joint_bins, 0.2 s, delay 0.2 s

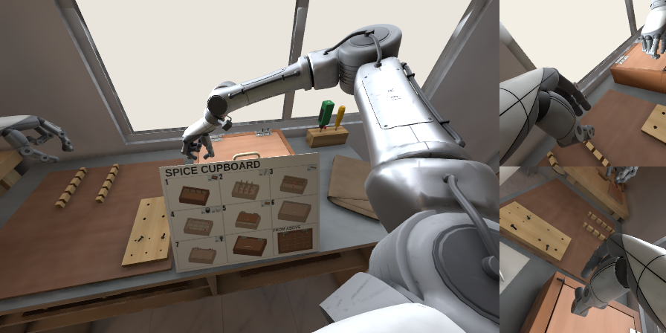R joints 95 62 -99 103 113 -34 -18, 671 -160 162, 0 -1 -100, 41 91 0, 9, tips 17 33 122, 18 68 124, 7 47 81, -11 44 71. L joints 59 44 -23 85 84 -75 -7, 763 194 261, 0 -29 -96, -66 71 -22, 24, tips 15 -30 134, 26 -70 135, 6 -70 136, -11 -44 71. Torso joints 682. Base. Head -30 41. Camera 130 -42 589, 65 -38 -66, -50 -87 0

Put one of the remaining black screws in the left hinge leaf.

127 125 124 127 129 132 125 21 128 128 128 128 128 128 128 128 128 128 128 128 128 128 128 128 128 128 128 59 128 128 128 128 128 128 128 128 128 128 128 128 129 128 128 128 128 128
